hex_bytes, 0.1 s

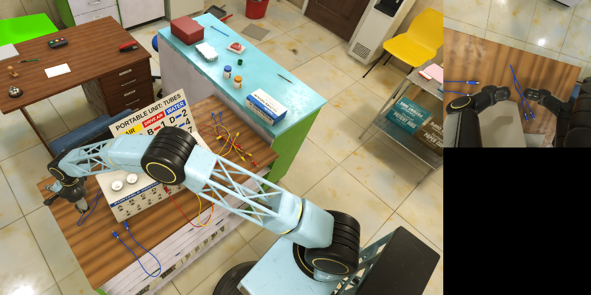R -495 1130 505, -19 98 -5, -78 -11 61, 23, tips 0 -24 158, 30 125 157, 0 22 160, -30 124 157. Base. Camera 1303, 8 80 59, 100 -9 0

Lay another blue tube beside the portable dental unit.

7CC7FE91B800800800D99800800800800800800800800800800800800800800800
